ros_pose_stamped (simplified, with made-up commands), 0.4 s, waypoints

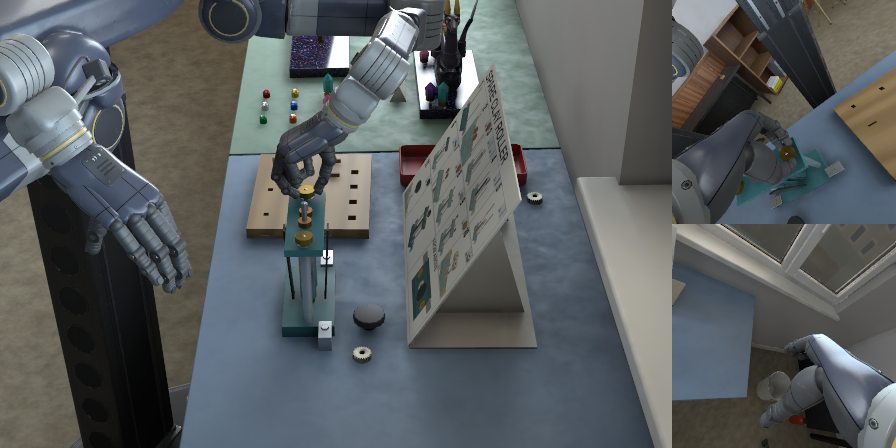R 362 -471 386, 0 0 -100, 100 0 0, 96, tips 15 -12 123, 21 106 124, 4 106 125, -13 107 122, -28 104 102. L 308 17 180, 0 1 -100, 91 41 0, 18, tips 17 -31 124, 23 -63 125, 6 -64 125, -10 -42 56, -22 -41 51. Base. Camera 1013 -1256 1100, -38 73 -56, 90 44 -3
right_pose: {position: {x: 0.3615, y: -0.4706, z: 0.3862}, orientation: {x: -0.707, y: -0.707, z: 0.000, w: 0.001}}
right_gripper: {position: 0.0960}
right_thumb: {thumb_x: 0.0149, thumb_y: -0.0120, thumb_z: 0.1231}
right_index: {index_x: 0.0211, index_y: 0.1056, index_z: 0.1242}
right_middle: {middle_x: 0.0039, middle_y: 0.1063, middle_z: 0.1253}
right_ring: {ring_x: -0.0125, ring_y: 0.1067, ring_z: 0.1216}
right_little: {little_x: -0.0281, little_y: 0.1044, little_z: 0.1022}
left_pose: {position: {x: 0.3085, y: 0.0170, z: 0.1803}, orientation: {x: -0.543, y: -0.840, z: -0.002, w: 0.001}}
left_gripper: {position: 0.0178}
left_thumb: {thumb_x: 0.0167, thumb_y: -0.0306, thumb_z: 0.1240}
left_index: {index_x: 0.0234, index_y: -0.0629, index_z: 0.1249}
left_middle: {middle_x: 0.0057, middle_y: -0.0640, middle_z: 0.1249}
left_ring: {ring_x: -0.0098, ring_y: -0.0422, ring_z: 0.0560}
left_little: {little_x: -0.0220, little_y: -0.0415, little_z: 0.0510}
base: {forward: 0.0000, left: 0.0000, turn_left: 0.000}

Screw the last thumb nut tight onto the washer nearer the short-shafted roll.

right_pose: {position: {x: 0.3617, y: -0.4716, z: 0.3859}, orientation: {x: -0.707, y: -0.707, z: 0.000, w: 0.002}}
left_pose: {position: {x: 0.3106, y: 0.0141, z: 0.1810}, orientation: {x: -0.730, y: -0.683, z: 0.002, w: 0.003}}
left_gripper: {position: 0.0239}
left_thumb: {thumb_x: 0.0178, thumb_y: -0.0271, thumb_z: 0.1240}
left_index: {index_x: 0.0239, index_y: -0.0667, index_z: 0.1252}
left_middle: {middle_x: 0.0057, middle_y: -0.0664, middle_z: 0.1250}
left_ring: {ring_x: -0.0100, ring_y: -0.0417, ring_z: 0.0565}
left_little: {little_x: -0.0214, little_y: -0.0406, little_z: 0.0516}
base: {forward: 0.0000, left: -0.0002, turn_left: 0.000}
